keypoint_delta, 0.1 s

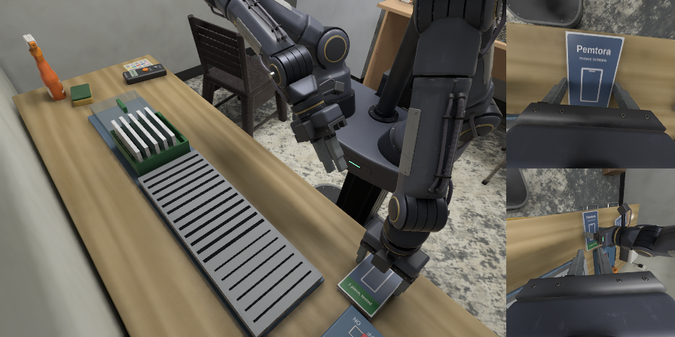R 181 454 437, 45 71 -55, 45 -71 -55, 24. L 285 626 279, 3 100 -4, 63 -5 -77, 85. Base. Camera 1449, 1 73 68, 100 -2 0

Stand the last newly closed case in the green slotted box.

R500500500500500500500500500 L502501498493500507504499494 B500500500
